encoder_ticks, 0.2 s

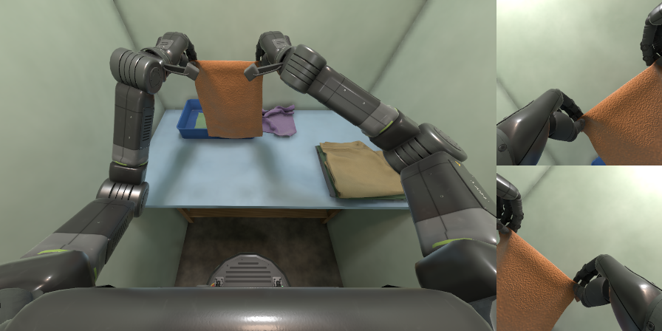R joints 78 28 -63 99 16 -58 58, 642 -40 368, 68 19 -71, 69 19 70, 0, tips 17 46 121, 21 62 127, 4 57 125, -13 51 122, -28 53 109. L joints 51 18 -16 104 17 -65 15, 642 172 367, 69 -13 -71, -70 13 -70, 0, tips 16 -45 121, 17 -61 126, 3 -58 126, -13 -51 122, -28 -53 109. Torso joints 310. Base. Head 0 52. Camera 82 0 592, 59 0 -81, 0 -100 0
2933,2370,1328,3179,2227,1388,2710,0,17,46,121,21,62,127,4,57,125,-13,51,122,-28,53,109,2625,2253,1867,3235,2241,1309,2219,0,16,-45,121,17,-61,126,3,-58,126,-13,-51,122,-28,-53,109,310,0,0,2048,2048,2639

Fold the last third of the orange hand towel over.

2933,2371,1328,3180,2227,1388,2710,0,19,69,109,20,39,118,4,49,121,-13,52,122,-28,54,110,2625,2253,1867,3235,2241,1309,2220,0,19,-69,109,19,-39,117,4,-47,121,-13,-51,122,-28,-53,109,310,0,0,2048,2048,2638
